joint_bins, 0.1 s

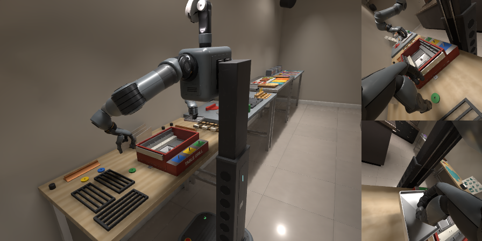R joints -7 56 -18 132 86 -99 -92, 279 -229 190, -1 0 -100, -76 65 1, 7, tips 17 36 123, 25 61 124, 6 58 124, -14 42 56. L joints -10 78 -15 115 106 -65 -84, 356 335 169, 0 0 -100, 10 99 0, 54, tips 16 -12 124, 27 -82 125, 6 -82 125, -13 -40 66. Torso joints 875. Base. Camera -473 939 656, 57 -75 -33, -81 -58 -6

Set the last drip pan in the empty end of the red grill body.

139 129 119 130 132 132 139 0 128 128 128 128 128 128 128 128 128 128 128 128 128 128 128 128 128 128 128 142 128 128 128 128 128 128 128 128 128 128 128 128 128 128 128 128
